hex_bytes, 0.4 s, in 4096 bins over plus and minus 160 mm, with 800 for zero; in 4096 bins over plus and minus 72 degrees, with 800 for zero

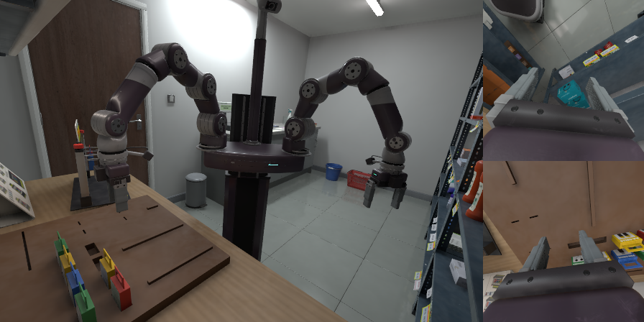R -333 308 566, -1 100 4, 69 4 -72, 59. L 518 323 696, 0 100 0, 100 0 5, 94. Base. Camera 438, 2 28 96, 100 -7 0

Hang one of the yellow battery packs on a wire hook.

68BD378A37E36B27C4611800800800800800800000800800800
